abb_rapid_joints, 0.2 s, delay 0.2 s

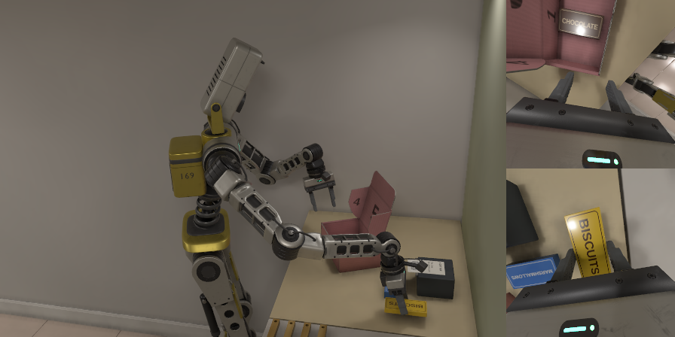R joints 46 46 -44 59 54 -70 24, 553 -453 851, 25 -9 -96, -35 -94 0, 57. L joints 36 13 -42 109 37 -111 -34, 417 43 946, 17 -17 -97, -99 -3 -16, 60. Torso joints 475. Base. Camera 47 -1762 1897, 6 92 -39, 99 -9 -6
T_ROB_R: MoveAbsJ [46.4,46.5,-44.4,59.2,54.0,-70.3,24.2], vmax, fine, tool0;
T_ROB_R: g_MoveTo 56.6;
T_ROB_L: MoveAbsJ [36.0,13.1,-41.8,109.5,37.1,-110.6,-34.4], vmax, fine, tool0;
T_ROB_L: g_MoveTo 60.4;
Set_torso [474.8];
Set_base [0.0,0.0,0.0];

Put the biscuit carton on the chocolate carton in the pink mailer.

T_ROB_R: MoveAbsJ [47.4,47.5,-46.7,59.9,55.5,-69.9,25.2], vmax, fine, tool0;
T_ROB_R: g_MoveTo 54.7;
Set_base [-0.2,0.0,0.0];
